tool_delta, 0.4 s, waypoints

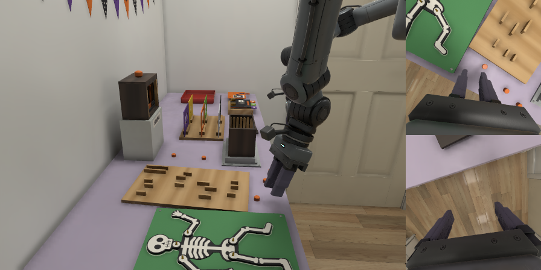R 345 419 1094, -1 100 -1, 19 1 98, 94. L 172 389 621, -32 94 -8, -23 0 97, 28. Base. Camera 441, 0 37 93, 100 1 0

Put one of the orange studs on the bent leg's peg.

R500500500 L524527511487515530500 B500500500
